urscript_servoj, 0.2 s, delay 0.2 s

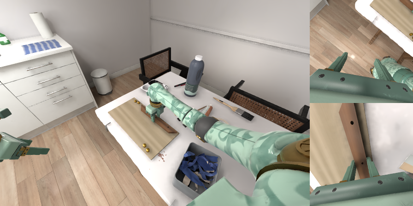R joints 47 18 -26 63 69 -115 36, 564 -273 776, 0 2 -100, 27 -96 -2, 32. L joints 59 50 -51 102 98 -92 19, 539 234 938, 28 -31 -91, -76 -65 -1, 80. Torso joints 324. Base. Head -29 44. Camera 144 -39 1364, 63 -35 -69, -48 -88 0
servoj([0.8196, 0.3207, -0.4519, 1.0949, 1.2075, -2.0131, 0.6266]) # right
rq_move(182) # right
servoj([1.0276, 0.8715, -0.8898, 1.7778, 1.7150, -1.6066, 0.3388]) # left
rq_move(70) # left
set_torso([0.324])
set_base([0.000, 0.000, 0.0000])
set_head([-0.4984, 0.7639])

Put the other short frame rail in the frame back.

servoj([0.8080, 0.3766, -0.3843, 1.3351, 1.4478, -2.3577, 0.8825]) # right
rq_move(255) # right
servoj([1.0279, 0.8718, -0.8901, 1.7800, 1.7145, -1.6071, 0.3410]) # left
set_base([0.000, 0.000, 0.0002])
